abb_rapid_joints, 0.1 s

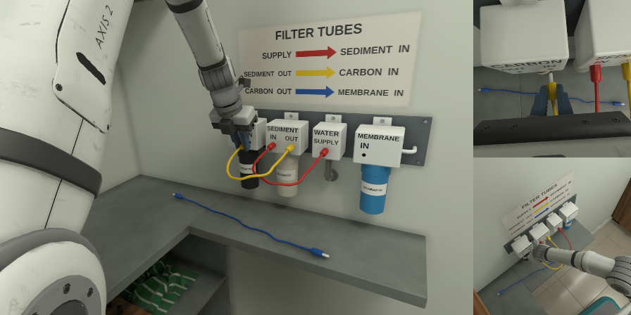R joints -25 36 95 -18 26 33, 669 255 232, 43 5 -90, 12 -99 0, 14. Torso joints 574. Camera 59 -200 483, 74 58 -35, 60 -80 -6
MoveAbsJ [-25.3,35.6,95.3,-18.1,25.8,33.2], vmax, fine, tool0;
g_MoveTo 14.5;
Set_torso [573.9];

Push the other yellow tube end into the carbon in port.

MoveAbsJ [-25.0,36.5,93.6,-17.4,26.4,32.2], vmax, fine, tool0;
g_MoveTo 9.1;
